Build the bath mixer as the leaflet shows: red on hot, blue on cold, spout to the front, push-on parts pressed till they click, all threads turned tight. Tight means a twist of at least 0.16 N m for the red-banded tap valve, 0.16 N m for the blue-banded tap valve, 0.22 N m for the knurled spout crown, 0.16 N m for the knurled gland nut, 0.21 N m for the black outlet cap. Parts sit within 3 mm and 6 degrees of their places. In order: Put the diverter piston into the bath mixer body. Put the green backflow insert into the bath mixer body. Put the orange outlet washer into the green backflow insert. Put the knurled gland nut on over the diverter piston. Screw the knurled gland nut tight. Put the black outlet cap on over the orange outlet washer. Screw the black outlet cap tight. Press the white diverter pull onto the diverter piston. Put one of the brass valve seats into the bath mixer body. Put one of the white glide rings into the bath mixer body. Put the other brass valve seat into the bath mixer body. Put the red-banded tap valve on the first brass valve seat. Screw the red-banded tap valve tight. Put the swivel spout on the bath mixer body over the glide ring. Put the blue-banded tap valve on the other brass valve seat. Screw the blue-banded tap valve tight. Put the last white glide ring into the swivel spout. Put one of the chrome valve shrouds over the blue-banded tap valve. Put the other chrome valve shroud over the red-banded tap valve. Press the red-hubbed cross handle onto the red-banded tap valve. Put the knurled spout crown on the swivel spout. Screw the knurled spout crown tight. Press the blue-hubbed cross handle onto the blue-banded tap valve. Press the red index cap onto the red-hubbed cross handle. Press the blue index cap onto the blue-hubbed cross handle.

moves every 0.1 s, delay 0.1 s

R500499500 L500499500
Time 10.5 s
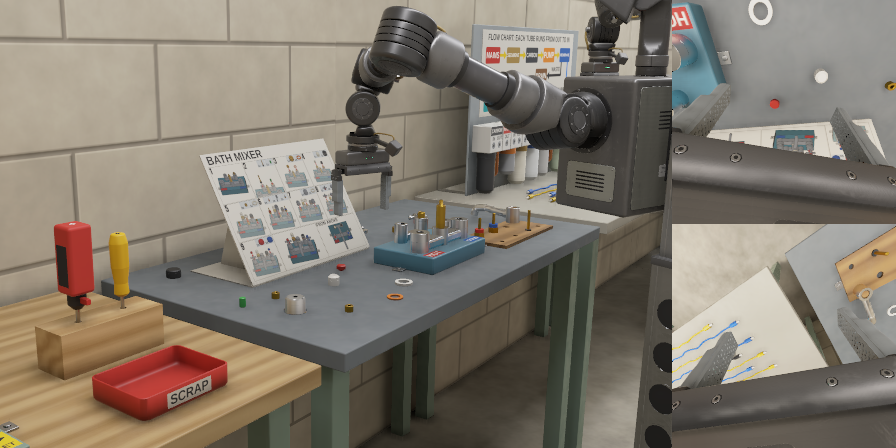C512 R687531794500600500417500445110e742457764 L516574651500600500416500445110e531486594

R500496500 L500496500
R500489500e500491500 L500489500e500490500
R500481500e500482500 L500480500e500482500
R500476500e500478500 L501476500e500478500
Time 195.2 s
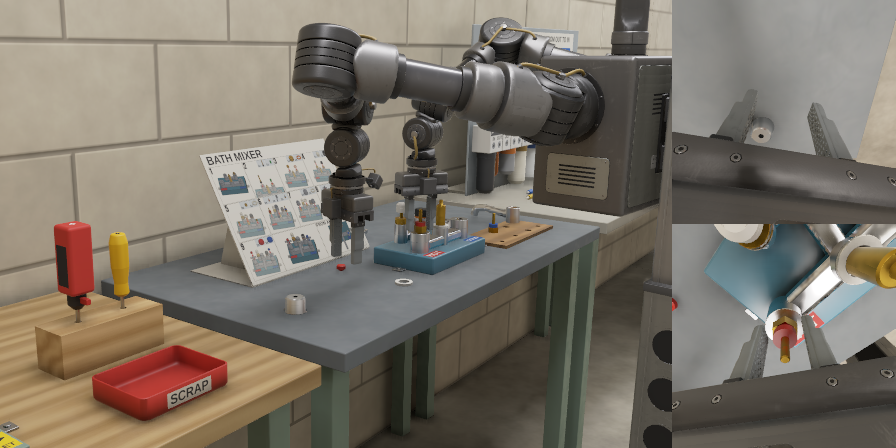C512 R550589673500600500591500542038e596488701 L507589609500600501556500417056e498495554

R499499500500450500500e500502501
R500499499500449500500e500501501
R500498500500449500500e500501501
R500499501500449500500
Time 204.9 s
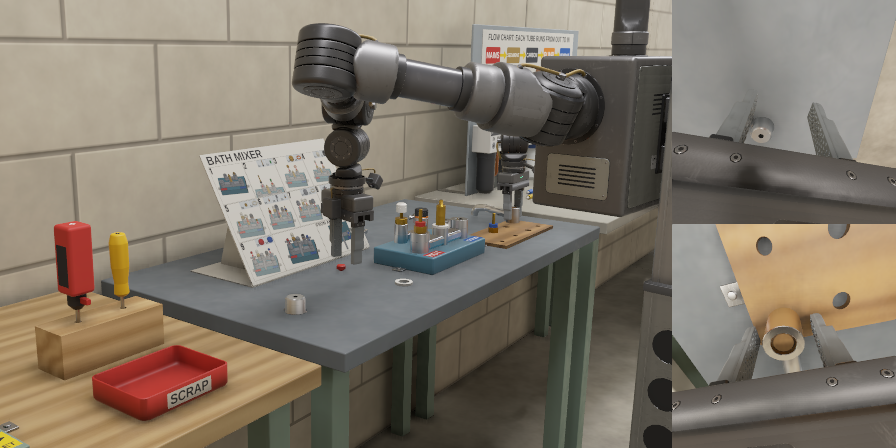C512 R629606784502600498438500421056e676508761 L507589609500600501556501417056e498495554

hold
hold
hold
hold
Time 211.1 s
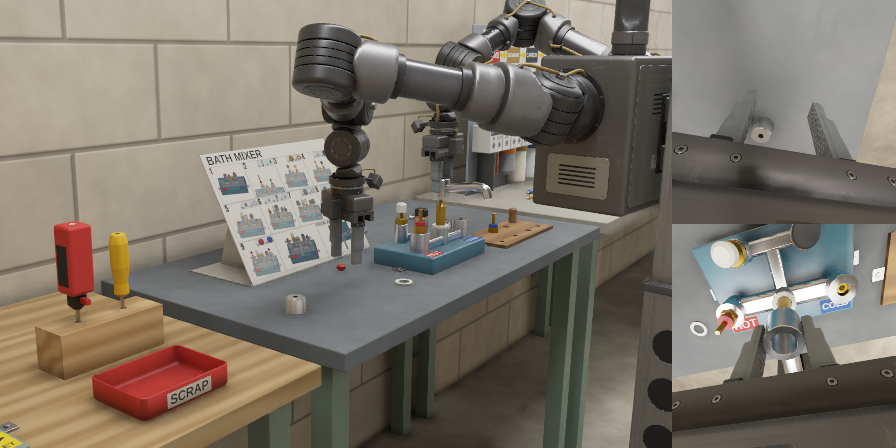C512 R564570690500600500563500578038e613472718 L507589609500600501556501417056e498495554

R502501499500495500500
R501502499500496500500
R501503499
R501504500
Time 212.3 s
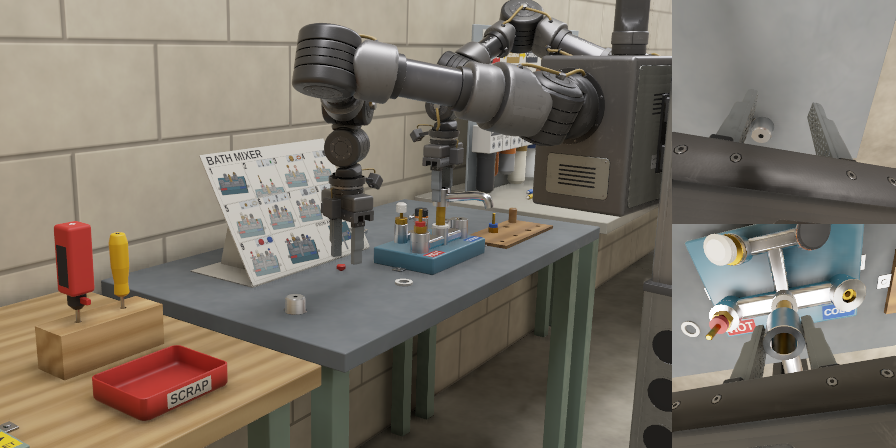C512 R564575690500600501558500581038e611476719 L507589609500600501556501417056e498495554

R501502499
hold
hold
hold
R500510500
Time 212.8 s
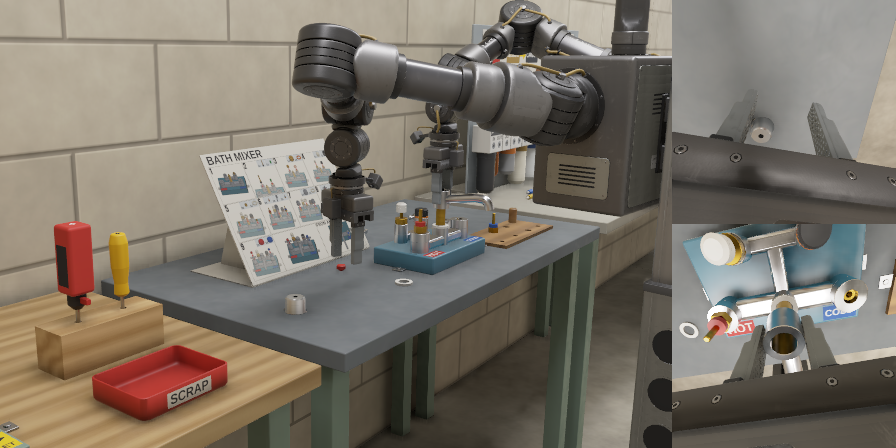C512 R564576690500600501558500581038e611476719 L507589609500600501556500417056e498495554

R500521500499500499500
R500522500
R500515500
R501508500
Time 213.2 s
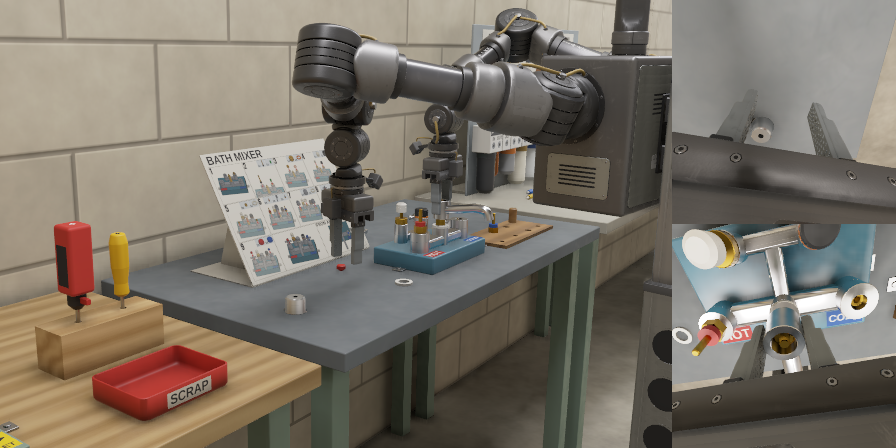C512 R564584690500600500559500581038e608483720 L507589609500600501556500417056e498495554

R501503500
hold
R500499500500500500513
hold
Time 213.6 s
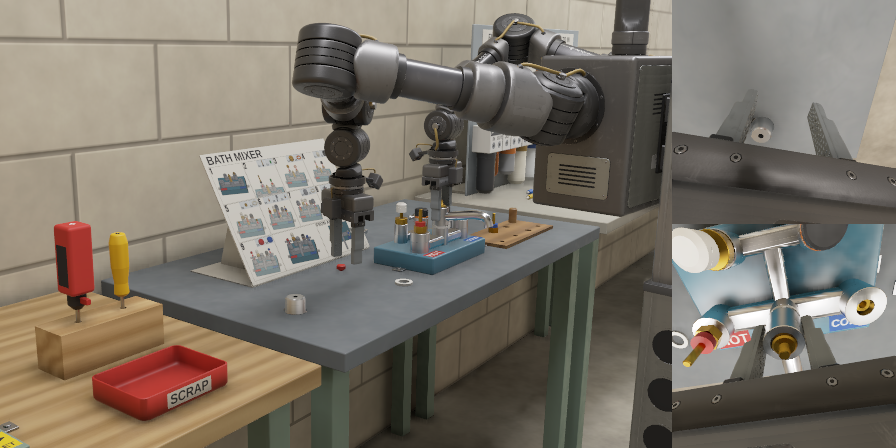C512 R564586690500600500558500581038e608484720 L507589609500600501556501417056e498495554

R501499500
R501499500
hold
hold
R500487500 L506505506500494500500
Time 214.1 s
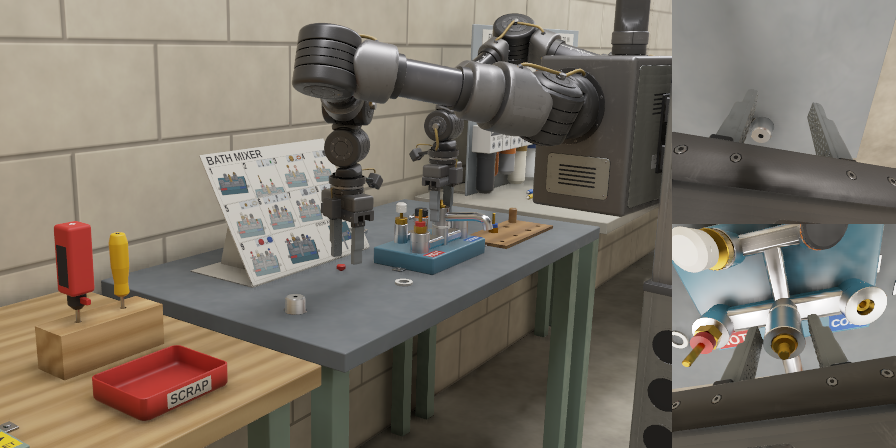C512 R564586690500600500558500581051e608484720 L507589609500600501556501417056e498495554

R501475500500500500492 L512511513500487500500
R503467504500498500500e512474499 L517511518500483500500
R507466510500495500500 L519509521500482500500
R516475523500489500500 L520507521500481500500
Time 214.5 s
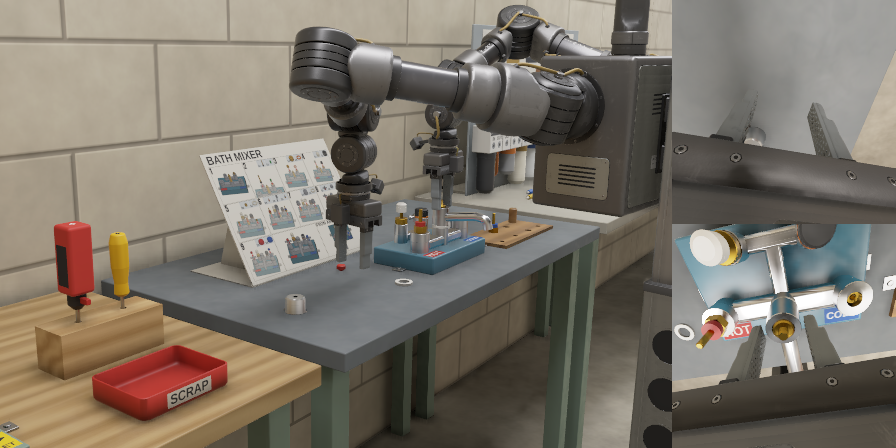C512 R565578690500600500557500582043e611477719 L512593613500600500569500428056e496496561

R524488535500484500500 L521505522500481500500
R528497542500483500500 L521503523500481500500
R528500543500483500500 L520502523500481500500e500499533
R528503542500483499500 L520502522501481500500e502498533
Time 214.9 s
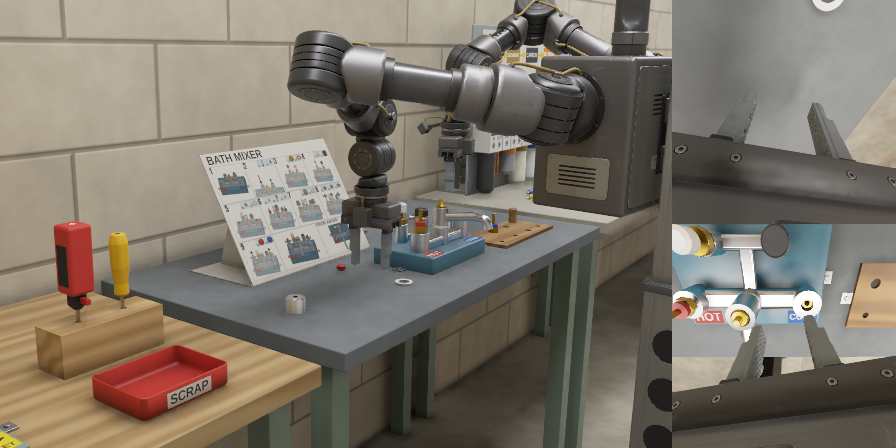C512 R574571704500600500540500592043e623471728 L521596623500600500587500450056e495497576

R528504541500482499500 L521502521501481500500
R527504540500482500500 L521501521500481499500
R527506541500483500500e533511527 L520501522500482499500
R528508542500483500500e534519529 L520502522500481500500
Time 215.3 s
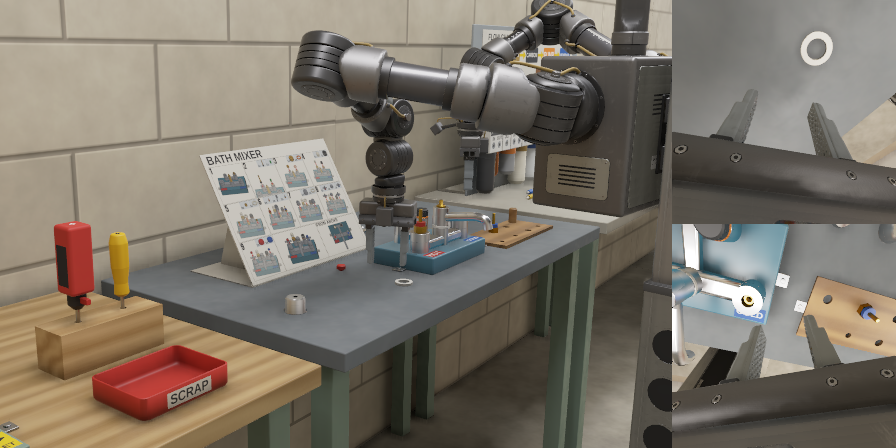C512 R586573721500600500514500599043e637471739 L530597632500600500597500476056e497497591

R528509541500482500500e535519526 L520505521500482500500
R527510540501482500500e533519522 L515510516500485500500
R526512539501482500500e531520519 L508514509500489500500
R525516537500483499500e529524518 L503510503
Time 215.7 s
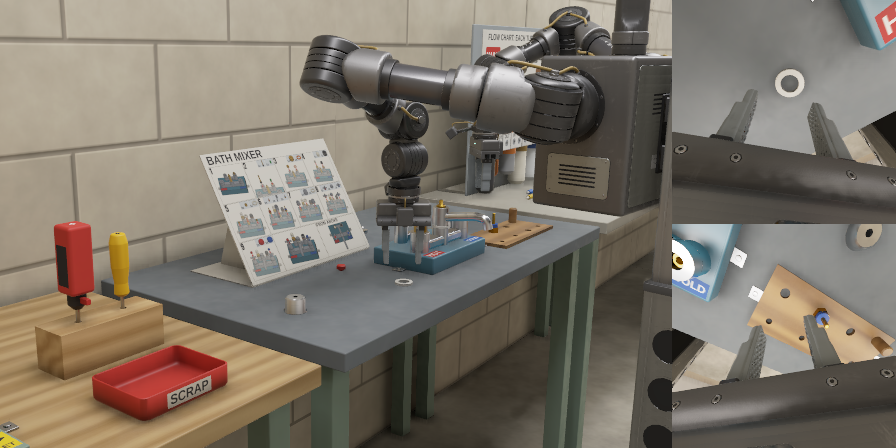C512 R600578741499600500484500599043e656481752 L538601641500600500600500504056e500501606

R523519533500484499500e524522514
R515521522501488500500 L500499500501500500500
R507519510501493500500
R502511503
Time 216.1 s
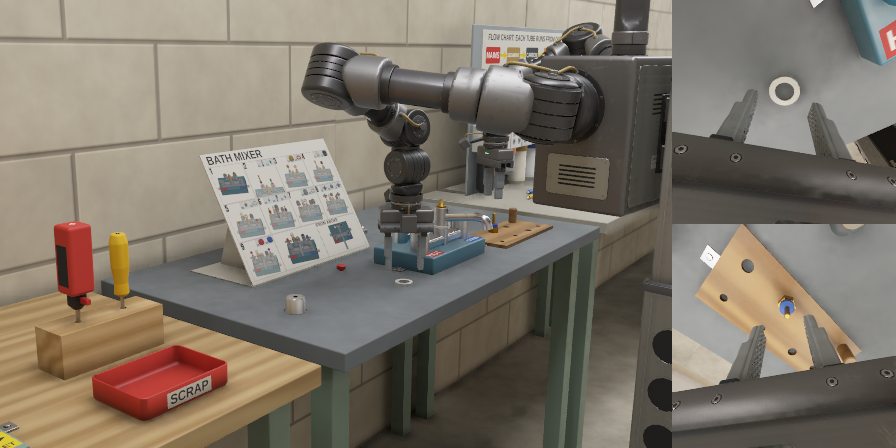C512 R609587753500600500465500593043e662489756 L539603642500600501600500507056e500502606

R500502500500499500500
hold
hold
hold
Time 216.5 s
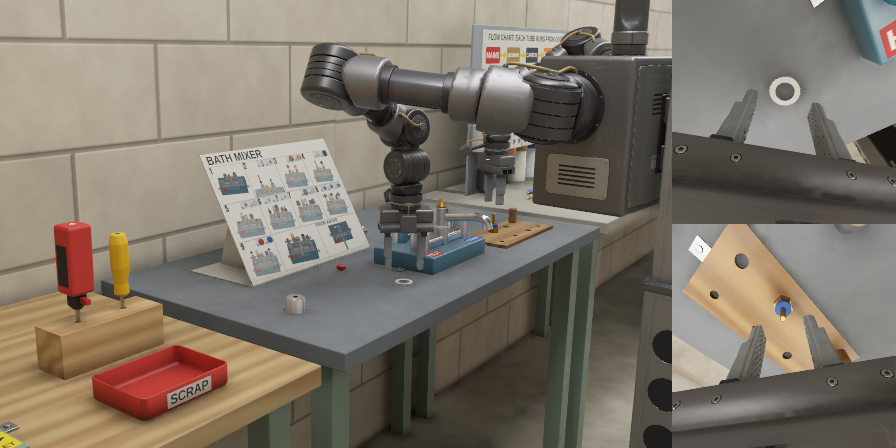C512 R609589753500600500463500593043e662490756 L539603641500600501600500507056e500502606

hold
R499509499e500512503
R500520499e499522505
R501523500e500522505
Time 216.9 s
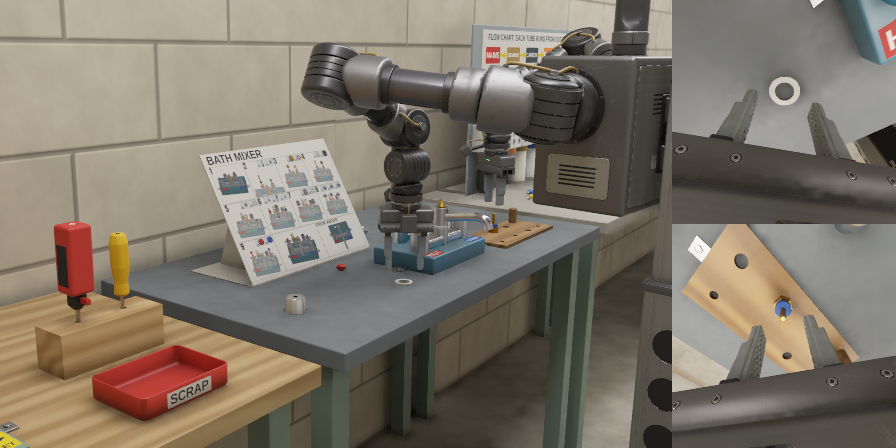C512 R609592753500600500463500593043e662494757 L539603641500600501600500507056e500502606

R501520500e499516503
R501518499 L500499500
R500518499
R499517500
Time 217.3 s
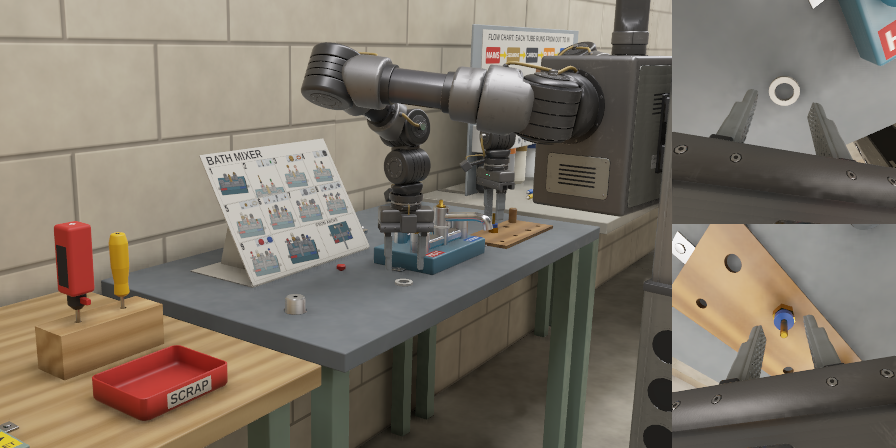C512 R609600753500600500463500593043e661499758 L539603641500600501600500507056e500502606

R500517500
R500512500
R500506500
hold
